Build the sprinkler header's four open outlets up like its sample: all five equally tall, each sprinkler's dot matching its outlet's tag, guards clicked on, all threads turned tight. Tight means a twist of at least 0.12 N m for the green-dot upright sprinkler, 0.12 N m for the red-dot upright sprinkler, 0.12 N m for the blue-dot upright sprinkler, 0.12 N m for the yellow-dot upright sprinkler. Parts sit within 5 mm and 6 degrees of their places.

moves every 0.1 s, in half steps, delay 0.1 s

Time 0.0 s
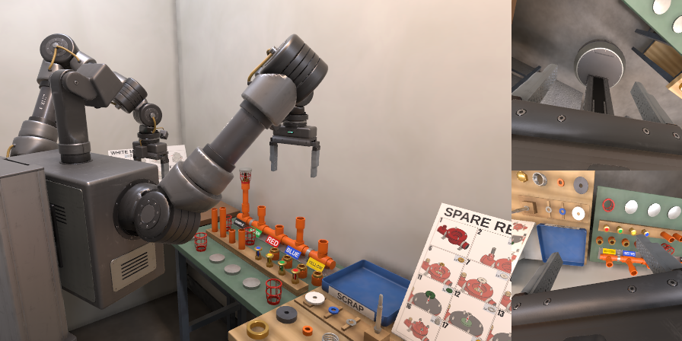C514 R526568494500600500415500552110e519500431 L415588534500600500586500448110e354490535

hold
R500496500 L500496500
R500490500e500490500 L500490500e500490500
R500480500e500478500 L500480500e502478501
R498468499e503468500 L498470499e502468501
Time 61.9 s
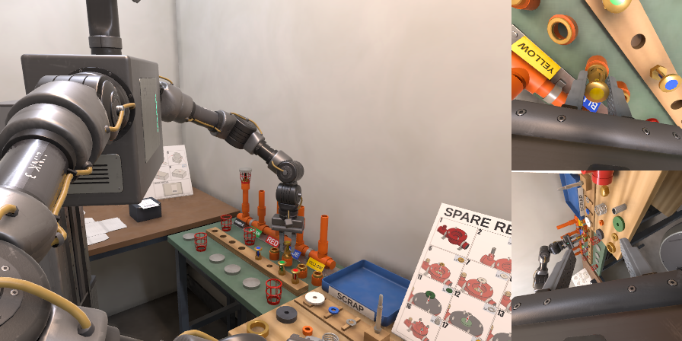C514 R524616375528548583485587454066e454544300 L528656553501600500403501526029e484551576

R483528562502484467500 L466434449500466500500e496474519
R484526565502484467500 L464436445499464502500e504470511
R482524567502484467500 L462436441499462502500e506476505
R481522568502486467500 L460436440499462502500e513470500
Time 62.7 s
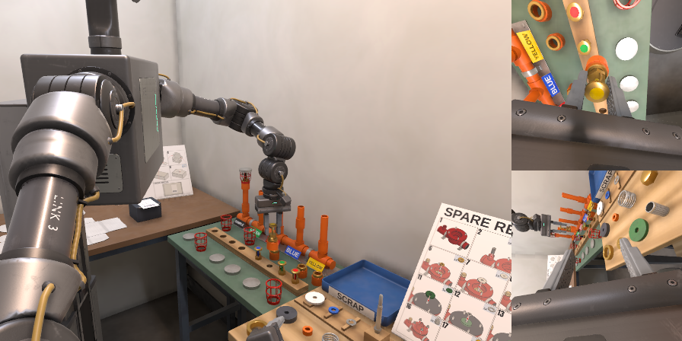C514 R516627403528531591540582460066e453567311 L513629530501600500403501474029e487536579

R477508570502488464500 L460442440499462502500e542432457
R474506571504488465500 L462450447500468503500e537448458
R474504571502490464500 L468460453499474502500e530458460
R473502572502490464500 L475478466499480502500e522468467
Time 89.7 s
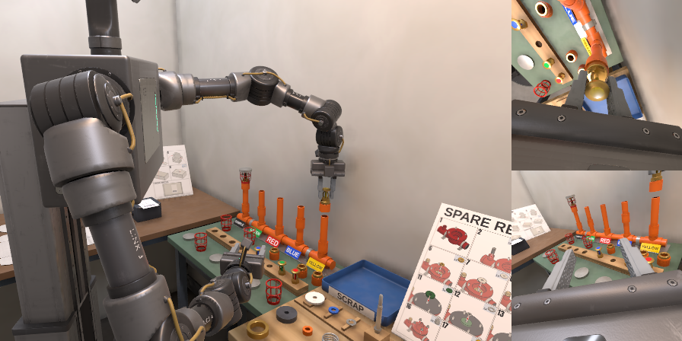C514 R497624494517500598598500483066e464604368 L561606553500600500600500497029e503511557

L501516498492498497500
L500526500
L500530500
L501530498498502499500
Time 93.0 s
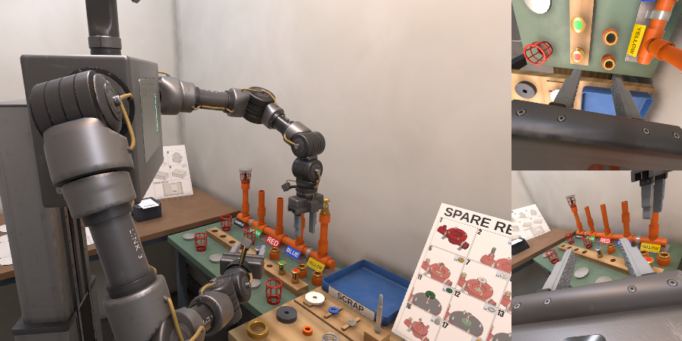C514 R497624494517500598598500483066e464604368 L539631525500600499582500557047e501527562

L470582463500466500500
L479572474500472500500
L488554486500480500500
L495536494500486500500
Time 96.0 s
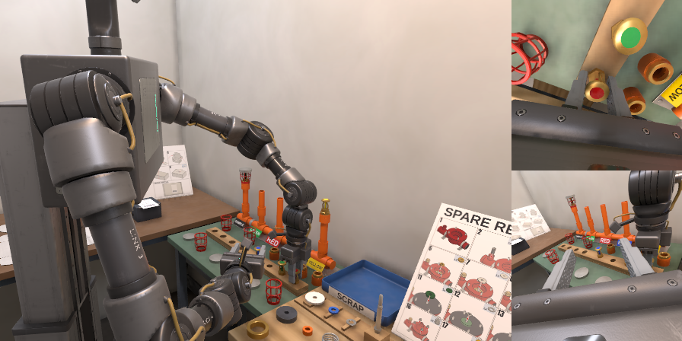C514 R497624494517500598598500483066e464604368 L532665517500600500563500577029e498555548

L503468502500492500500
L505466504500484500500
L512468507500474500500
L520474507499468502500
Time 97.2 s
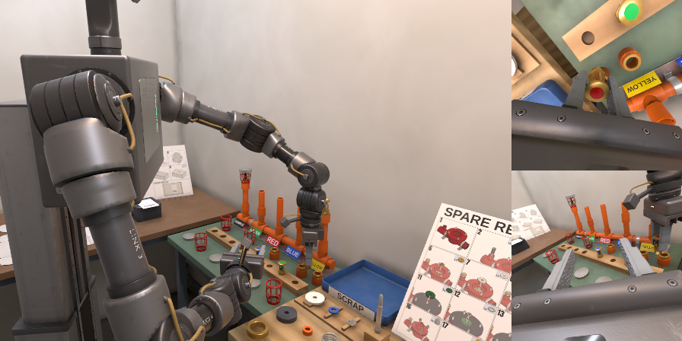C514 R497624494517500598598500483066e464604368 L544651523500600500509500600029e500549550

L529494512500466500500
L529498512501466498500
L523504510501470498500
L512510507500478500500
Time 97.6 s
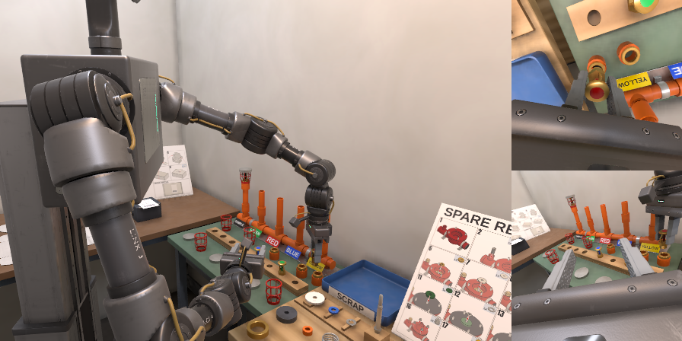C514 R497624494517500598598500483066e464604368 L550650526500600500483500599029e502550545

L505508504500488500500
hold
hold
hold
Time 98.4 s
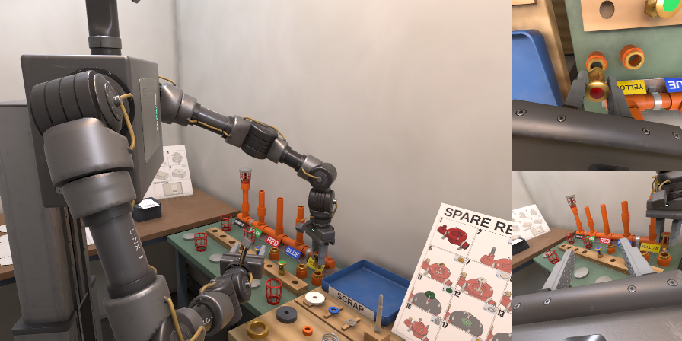C514 R497624494517500598598500483066e464604368 L552654526500600500461500592029e502553540

L501518498500464500500
L500520500500466500500
L500518500501478498500
L500516500501494498500
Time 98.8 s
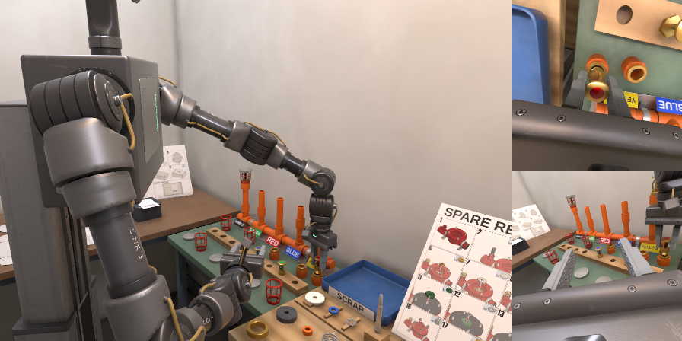C514 R497624494517500598598500483066e464604368 L552658526500600500439500579029e501557535

L500516500500514500500
L500514500500532500500
L498514499500552500500
L500514500500572500500
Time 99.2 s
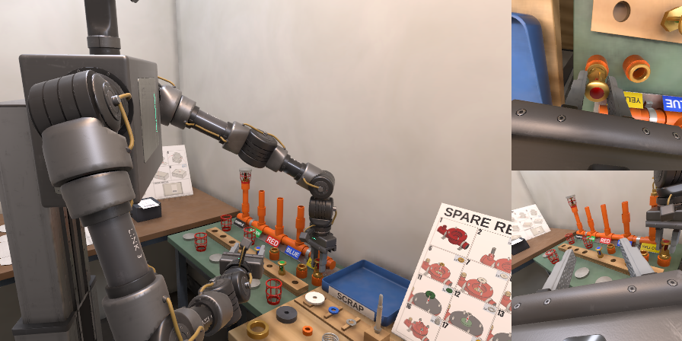C514 R496624494517500598598500483066e464604368 L552660526500600500451500587029e501558532

L500514500500588500500
L498514499500602500500
L498514499502608501500
L498514499502606501500
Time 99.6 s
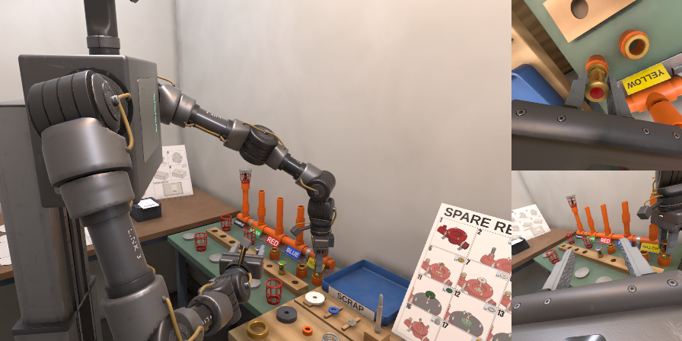C514 R496624494517500598598500483066e464604368 L552660526500600500516500599029e502556533

L499514502502608501500
L497514500502608501500e501496498
L497514500502608501500e498502496
L497514500500606500500e498506496
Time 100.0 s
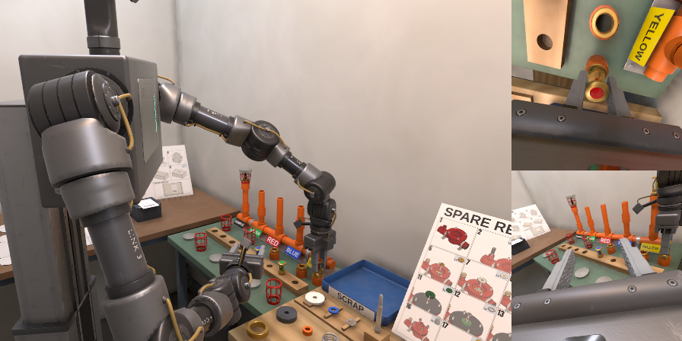C514 R496624494517500598598500483066e464604368 L553660526500600500582500558029e503553533

L497512500500596500500e498504499
L497510500503582500500
L499504502501562498500
L499498502500544500500
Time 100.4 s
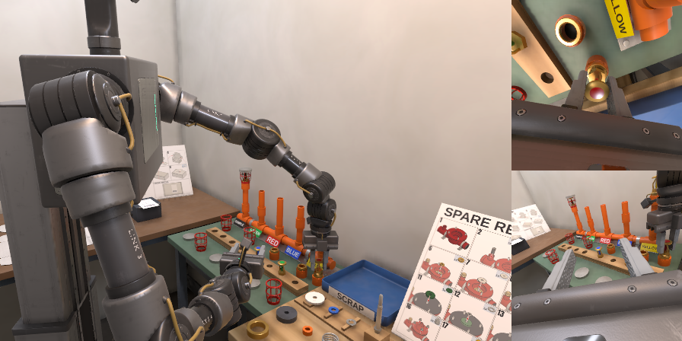C514 R497624494517500598598500483066e464604368 L553660526500600500600500496029e504552534

L496490502500524500500
L493480500500506500500
L478466496500490500500
L461454488500478500500
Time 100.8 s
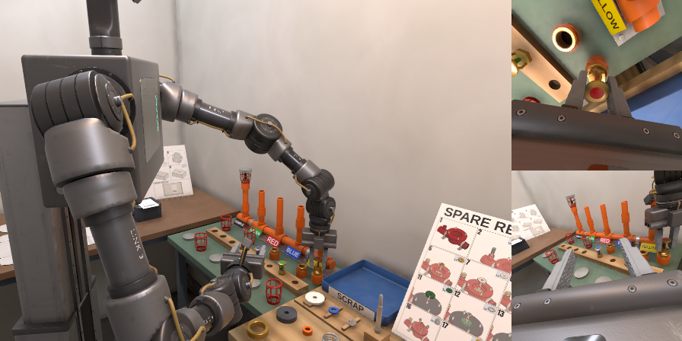C514 R497624494517500598598500483066e464604368 L551658526500600500598500483029e505548537

L445444486499470502500
L433436482499464502500
L429434482499462502500
L426434482500460500500
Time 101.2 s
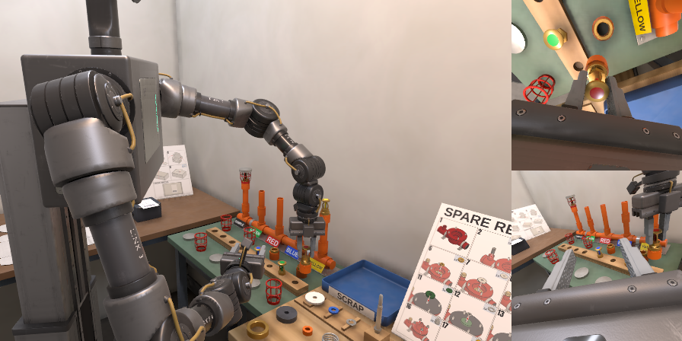C514 R497624494517500598598500483066e464604368 L539645523501600500600499506029e503537552

L426436482502460501500
L427436480500462503500
L427436480499462502500
L426438482499460502500
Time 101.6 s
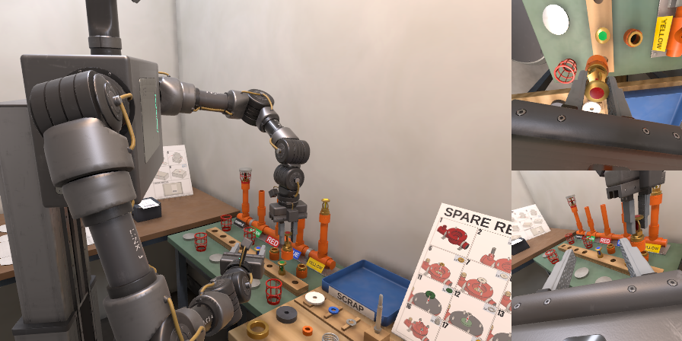C514 R497624494517500598598500483066e464604368 L523631519501600500594499534029e500529563

L426438482499460502500e493460520
L427440480500462503500e500458507
L435450484500468503500e500466503
L444462485500472503500e501480498
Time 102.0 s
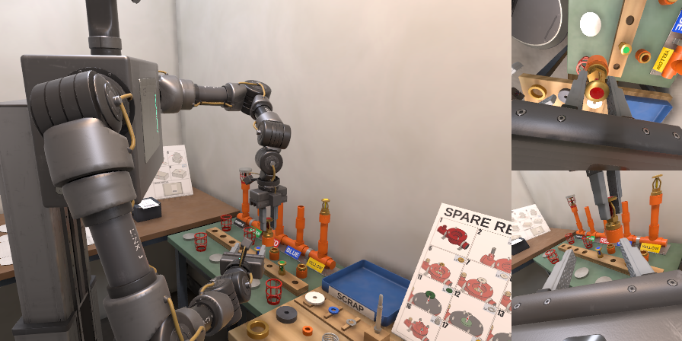C514 R497624494517500598598500483066e464604368 L508618515501600500580500559029e498522568

L460480490500480503500e501494498
L476494495500488500500e502496497
L488500496500494500500e502500497
Le501504498
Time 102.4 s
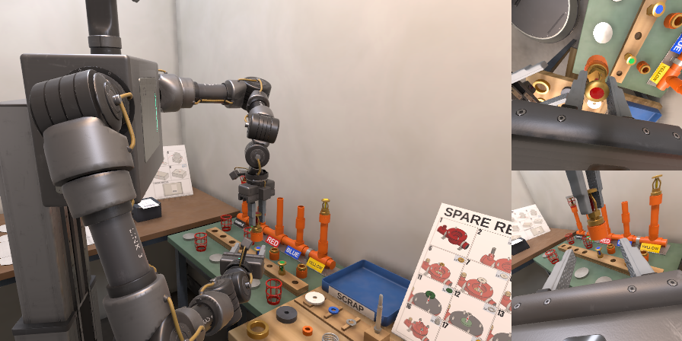C514 R497624494517500598598500483066e464604368 L501614513501600500572500569029e498519568

hold
hold
R500500503 L500500500500484500500
R501500506 L500500500500466500500
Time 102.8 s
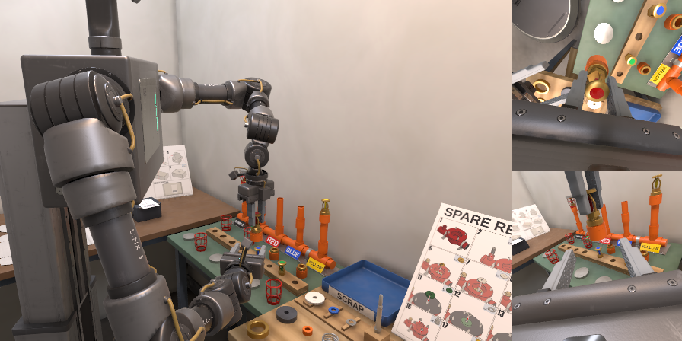C514 R497624494517500598598500483066e464604368 L500614513500600500571500571029e498519568

R502500511 L499498502500446500500
R502500514 L500498500500426500500
R503500520 L500500500500408500500e501498498
R505498524 L500500500500396500500
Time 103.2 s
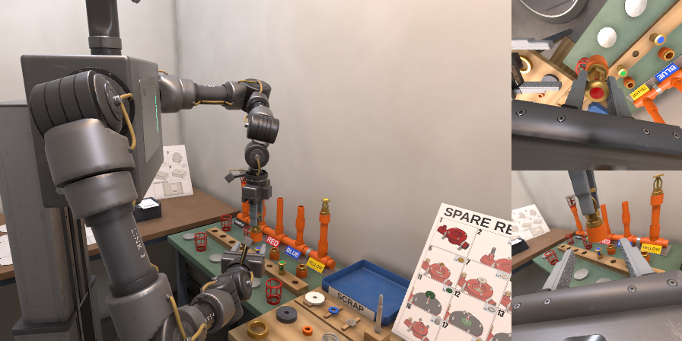C514 R497624496517500598598500483066e465605370 L500614513500600500531500595029e498520568

R506498529 L500498500500392500500e502490497
R507500530 L500498500500390500500e505480496
R506500532 L500498500500392500500
R505502534 L498500499500390500500
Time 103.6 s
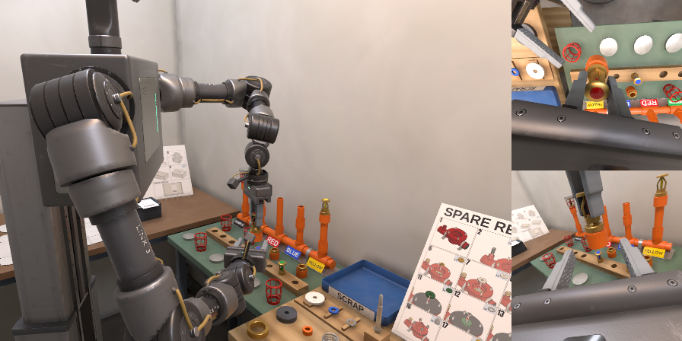C514 R499624503517500598598500483066e466605376 L500614513500600500453500588029e498518567

R505498536 L500498500500390500500e500500500
R506500535 L500500500500390500500
R506500532 L500500500500390500500
R506500532 L498500499500390500500
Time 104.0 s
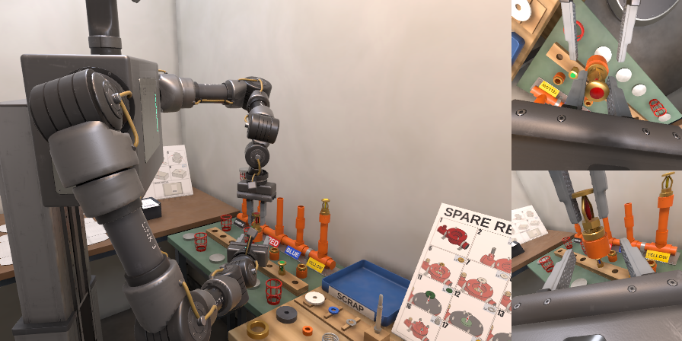C514 R500624510517500598598500483066e468605383 L500614513500600500403500526029e498518567

R506500529 L498498499500390500500e499506502
R504498525 L500498500500390500500
R503500520 L500498500498390499500e498500503
R502500517 L500500500498392499500e502482497
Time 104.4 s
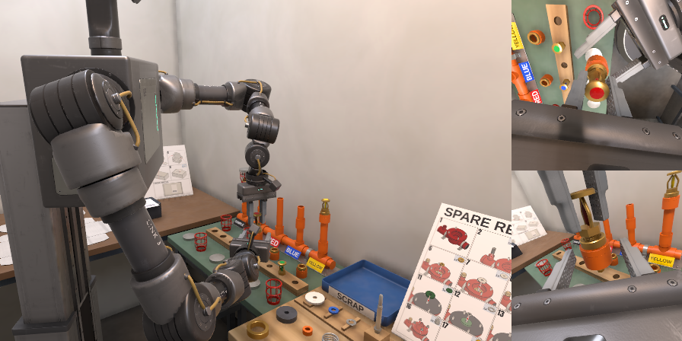C514 R501624517517500598598500483066e469605390 L500614513500600500416500446029e498520568

R502500511 L500498500500402500500e506476492
R501498506500500500466 L500498497500416500500
L498500499500438500500
L499500502500456500500
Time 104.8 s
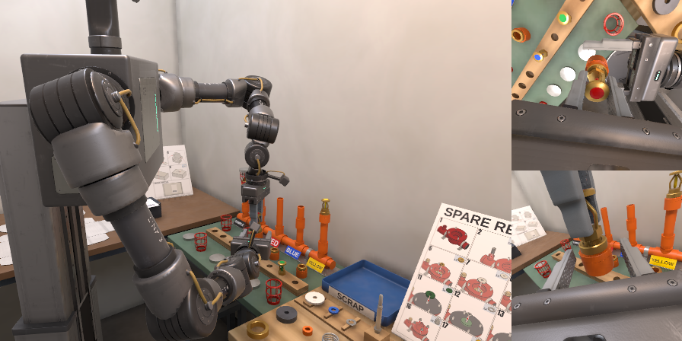C514 R502624519517500598598500483065e469605393 L500614513500600500469500405029e498518567

L500498500500476500500
L500498500500494500500
R500500500 L500498497500514500500
L500500500500534500500
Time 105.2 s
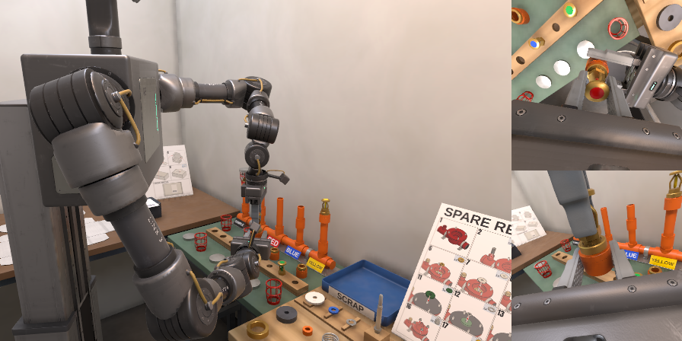C514 R502624519517500598598500483038e469605393 L500614513500600500482500402029e498518567

R500500500500500500494 L498500499500556500500
L500498500500574500500e501490498
L500498500500590500500
L500498497500604500500
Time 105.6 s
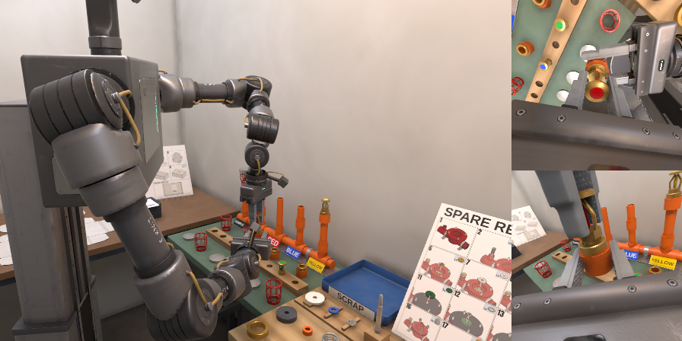C514 R502624519518500598598500482037e469605393 L500614513500600500440500420029e498518567

L500498497500610500500e502492497
L498500499500610500500
L498500499500608500500
L498498499500610500500e502492497
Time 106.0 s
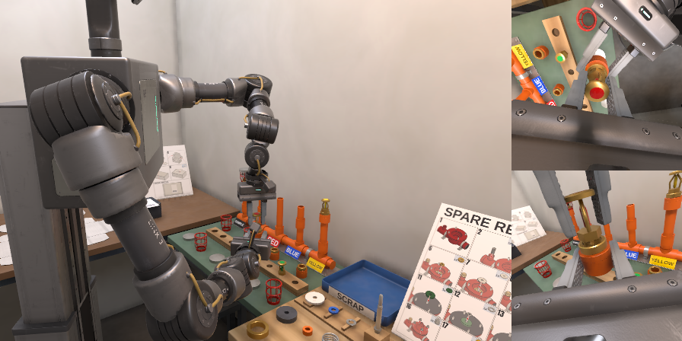C514 R502624519517500598598500483037e469606392 L500614513500600500401500488029e499516567

L498498499499612502500
L498500499499610502500
L498500499500608500500e501494498
L498498499500610500500
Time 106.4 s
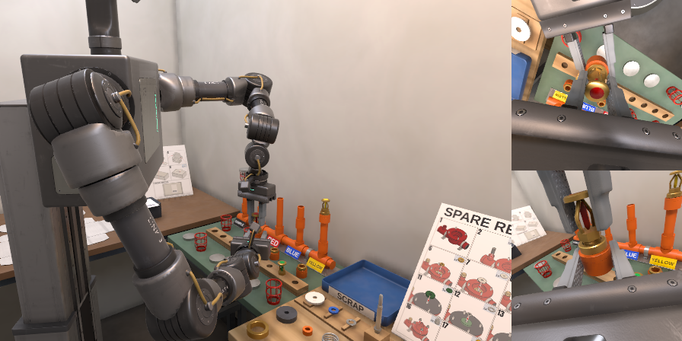C514 R501624519517500598598500483037e469605393 L500614513500600500424500565029e499516566

L498498499500610500500
L498500499500610500500e501490498
L498500499500610500500
L498498499500610500500
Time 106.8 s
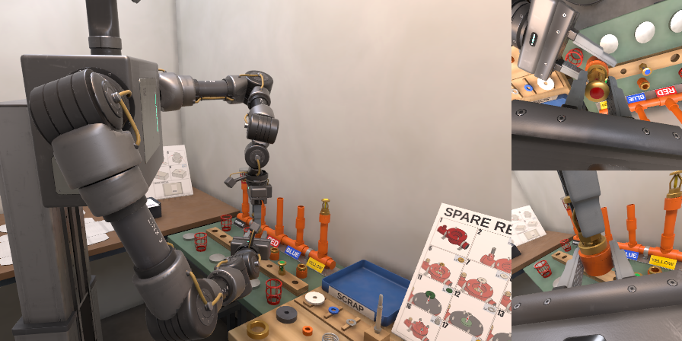C514 R502624519517500598598500483037e469605393 L501614513500600500496500600029e499514565

L498498499500610500500
L498498499500610500500e500494500
L498500499500610500500
L498500499499612502500e502490494
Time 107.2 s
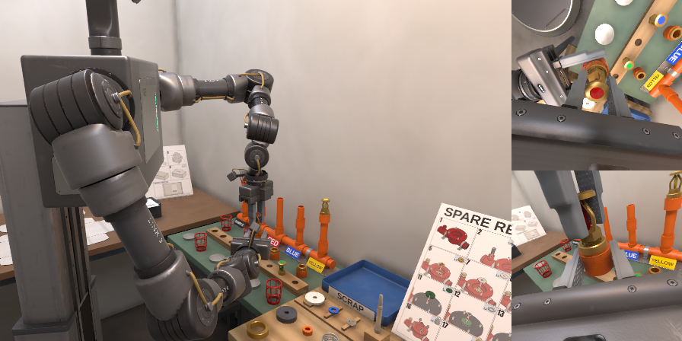C514 R502624519517500598598499483037e469605392 L501614513501600500571499571029e500513565

L498498499499610502500
L498498499500610500500
L498500499500610500500
L500500500500610500500
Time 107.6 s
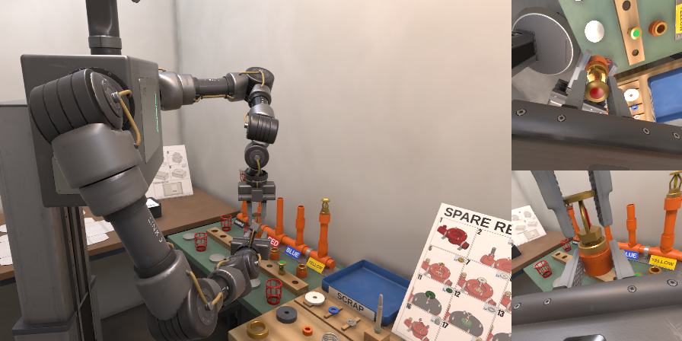C514 R502624519517500598598500483037e469605393 L500614513501600500600499497029e500511564

L500498500499610502500e501490496
L500498500500608500500
L498498499500598500500
L498498499500584500500
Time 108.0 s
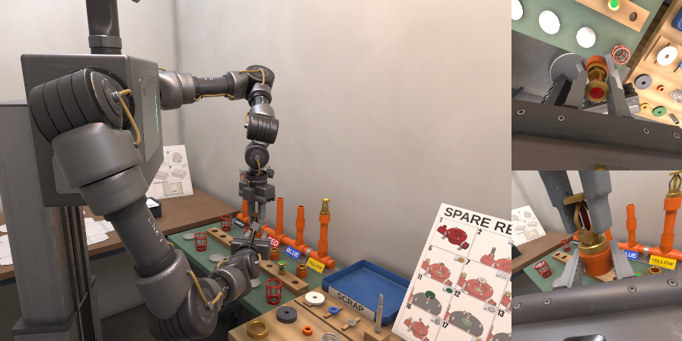C514 R502624519517500598598500483037e469605393 L500614513500600500567500425029e500510563

L500498500500564500500
L500500500500544500510
L500500500500524500500
hold
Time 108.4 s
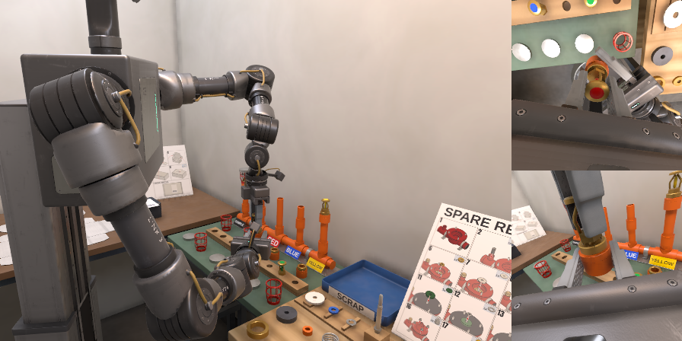C514 R502624519518500598598500482037e469605393 L500614513500600500530500405029e500510563

hold
hold
hold
L500500500500484500500
L500500500500464500500e500498500
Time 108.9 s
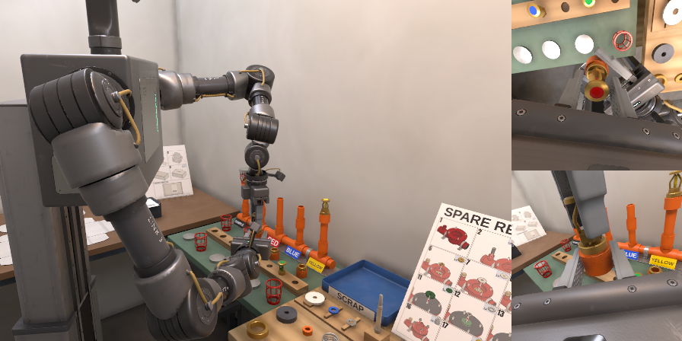C514 R502624519517500598598500483037e469605393 L500614513500600500530500404039e500510563

L500500500500444500500
L500500500500428500500
L498500499500410500500e500506500
L500500500500396500500
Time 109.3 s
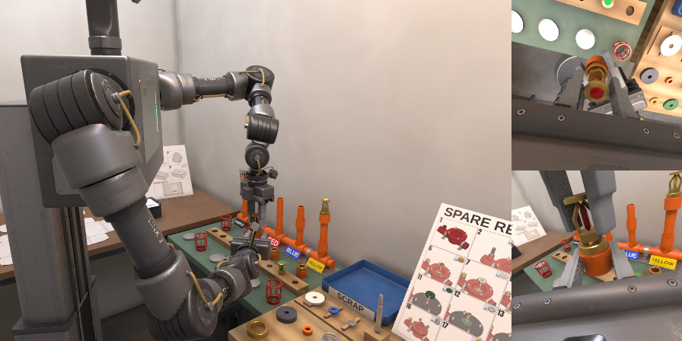C514 R502624519517500598598500483037e469605393 L501614513500600500569500428039e500510563

L500500500500390500500
L500500500500390500500e498504506
L498500499498390499500
L498500499500390500500e500502500
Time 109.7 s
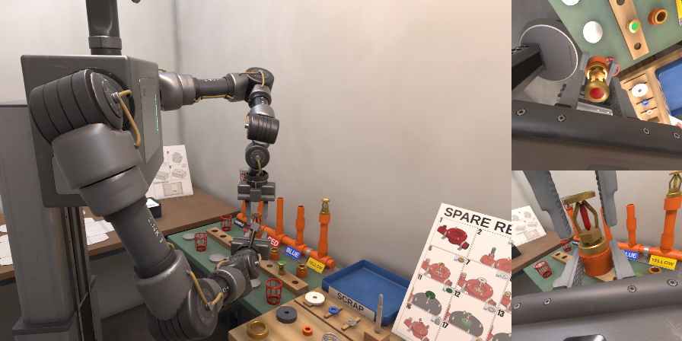C514 R502624519517500598598500483037e469605393 L501614513500600500600500501039e500512564

L499500502500392500500
L500500500500392500500
L500500500500390500500
L500498500500388500500e499502502
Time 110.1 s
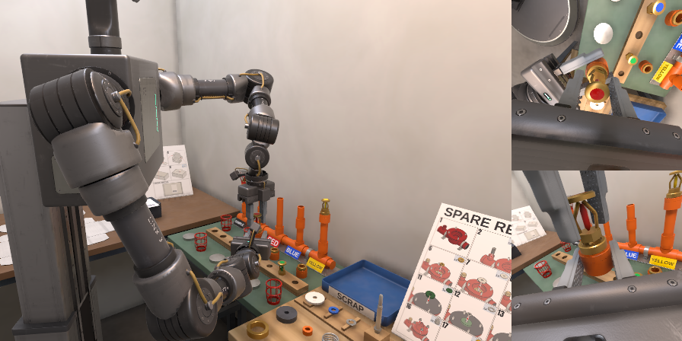C514 R502624519517500598598500483037e469604393 L500615513500600500568500574039e499513565

L500500500500390500500
L498500499500392500500
Re500502500 L498500499500392500500e499506502
L500500500500390500500
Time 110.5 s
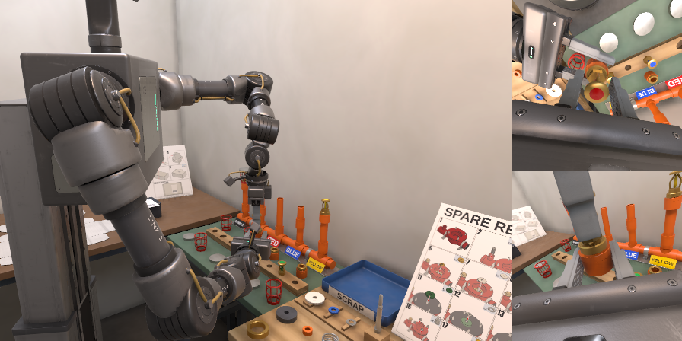C514 R502624519517500598598500483037e469604393 L500614513500600500492500600039e499514566

L500500500500388500500
L500500500500390500500e500504500
L500500500500392500500
L500498500500392500500
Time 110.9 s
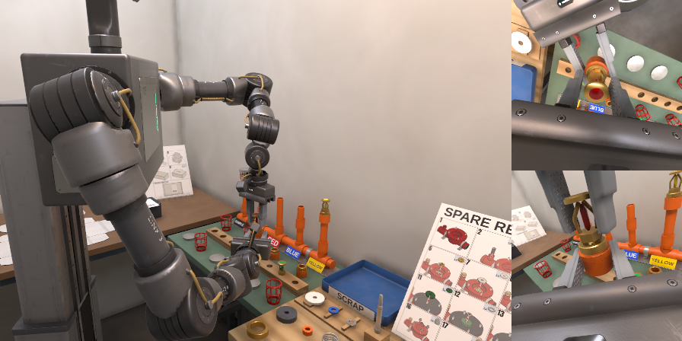C514 R502624519517500598598500483037e469604393 L500615513500600500421500562039e499516566

L498500499500390500500
L498500499500390500500e501504498
L500500500500390500500
L500498500500390500500
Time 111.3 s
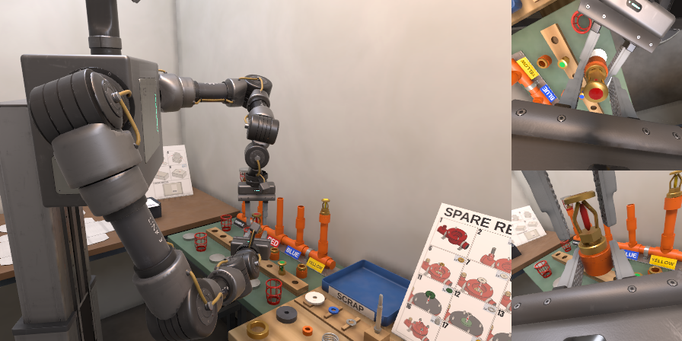C514 R502624519517500598598500483037e469605393 L500615513500600500401500484039e498517567

L498500499500390500500e500502503
L500500500500394500500
L500500500500402500500
L500500500500418500500
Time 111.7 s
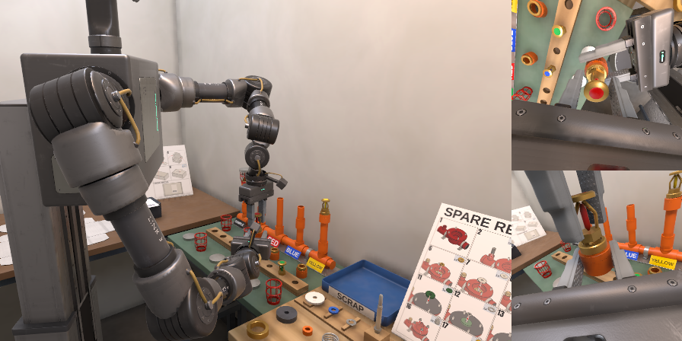C514 R502624519517500598598500483037e469604393 L500614513500600500443500418039e498518567

L500500500500436500500
L500500500500454500500
L500500500500476500500
hold
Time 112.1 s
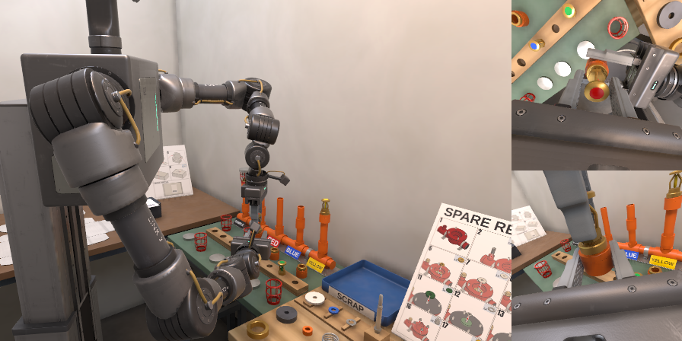C514 R502624519517500598598500483037e469604393 L500615513500600500482500402039e498519568

hold
L498500499500502500462
hold
hold
hold
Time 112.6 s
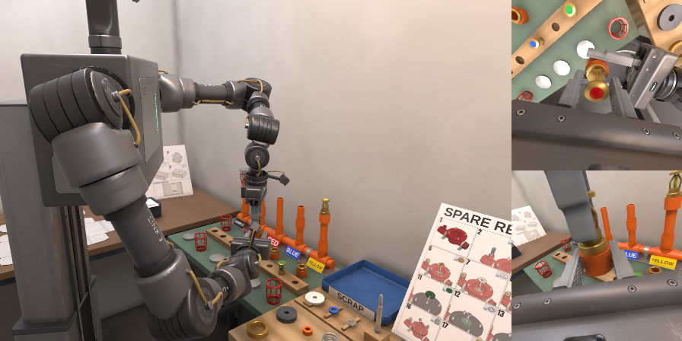C514 R502624519517500598598500483037e469604393 L500615513500600500483500401039e498520568

hold
hold
L500498500500502500500
L500498500500516500500e501492498
L500500500500534500500
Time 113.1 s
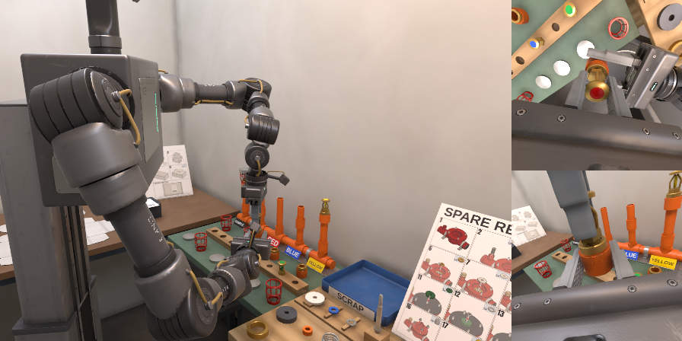C514 R502624519517500598598500483037e469604393 L500615513500600500482500402029e498519568

L501500498500554500500
L501500498500572500500
L500500500500590500500e501492498
L500500500500604500500
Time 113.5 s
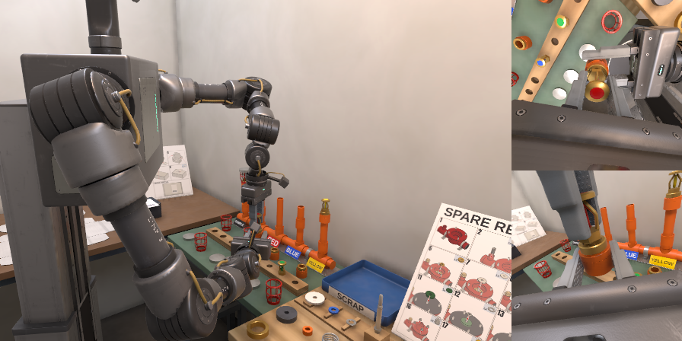C514 R502624519518500598598500482037e469604393 L501615513500600500447500415029e498519567

L498498499500610500500
Re499500502 L500498497500610500500e501492498
L500500497500608500500
L500500497500610500500
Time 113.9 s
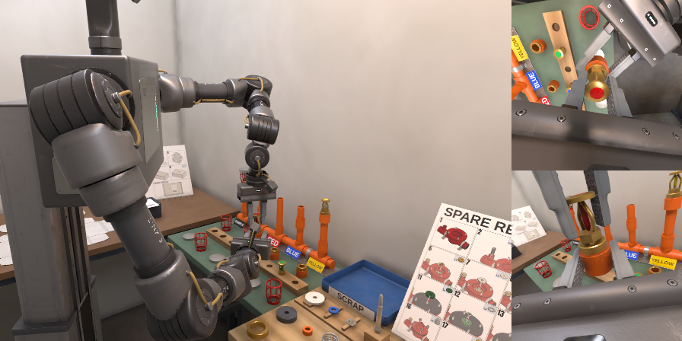C514 R502624519517500598598500483037e469605392 L500615513500600501402500478029e499517566

Re500500503 L498500499500610500500e500492500
L500500500499610502500
L500498500499610502500
L498498499500610500500e501492498
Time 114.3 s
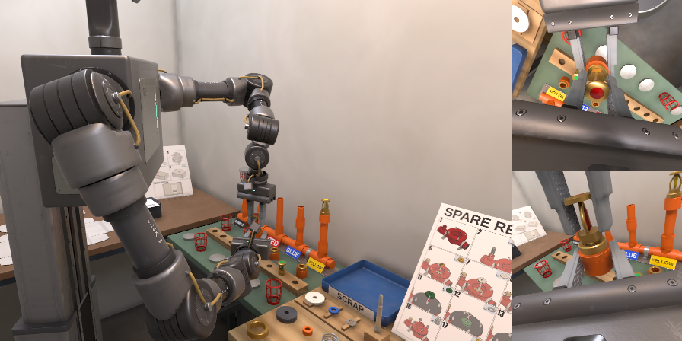C514 R502624519517500598598500483037e469605393 L501615513500600500418500557029e499516566

L498500499498612499500
L498500499500610500500e501494498
L498498499500610500500
L498500499500610500500e501492498
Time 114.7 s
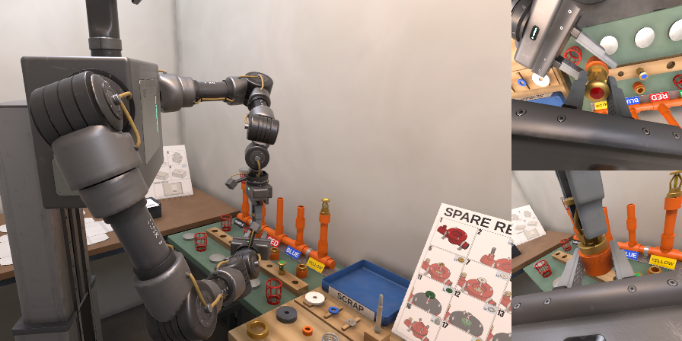C514 R502624519517500598598499483037e469605392 L501615513500600500486500599029e499515565

L498500499499610502500
L498498499499610502500
L498498499499610502500e500490500
L498500499499610502500
